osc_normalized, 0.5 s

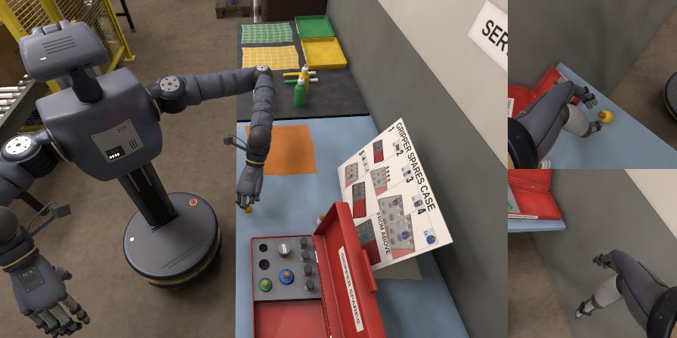R 514 -250 239, 0 0 -100, 100 0 0, 96, tips 15 -12 123, 21 106 124, 4 106 125, -13 107 122, -28 104 102. L 449 251 73, 0 0 -100, -54 84 0, 31, tips 15 -24 125, 24 -70 125, 7 -70 125, -10 -40 66, -21 -40 59. Base. Camera 897 -18 880, -52 35 -78, 60 80 -4

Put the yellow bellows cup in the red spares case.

[0.000, 0.000, 0.000, 0.000, 0.000, 0.000, -1.00, 0.000, 0.000, 0.000, 0.000, 0.000, 0.000, 0.000, 0.000, 0.000, 0.000, 0.000, 0.000, 0.000, 0.000, 0.000, 0.006, 0.005, -0.181, 0.000, 0.000, 0.000, 0.42, 0.000, 0.014, 0.000, 0.000, 0.006, 0.000, 0.000, 0.006, 0.000, 0.000, 0.000, 0.003, 0.000, 0.000, 0.000, 0.000, 0.000, 0.000]
